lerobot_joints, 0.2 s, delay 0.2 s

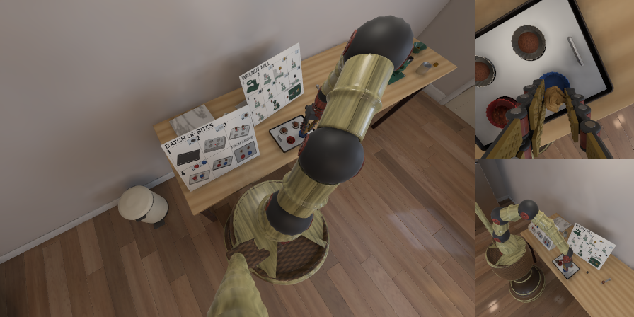R joints 52 23 34 93 0 29 -29, 366 -426 68, 1 0 -100, -39 -92 0, 24. Torso joints 264. Base. Camera 29 160 932, 36 -18 -91, -44 -90 0
{"j1.pos": 51.9, "j2.pos": 22.9, "j3.pos": 34.3, "j4.pos": 93.4, "j5.pos": 0.3, "j6.pos": 28.8, "j7.pos": -29.2, "grip.pos": 18, "t1.pos": 263.6, "forward.pos": 0.0, "left.pos": 0.0, "turn_left.pos": 0.0}

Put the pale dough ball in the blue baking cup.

{"j1.pos": 51.7, "j2.pos": 25.0, "j3.pos": 35.2, "j4.pos": 92.4, "j5.pos": 0.3, "j6.pos": 27.2, "j7.pos": -29.0, "grip.pos": 27, "t1.pos": 263.6, "forward.pos": 0.0, "left.pos": -0.1, "turn_left.pos": 0.0}
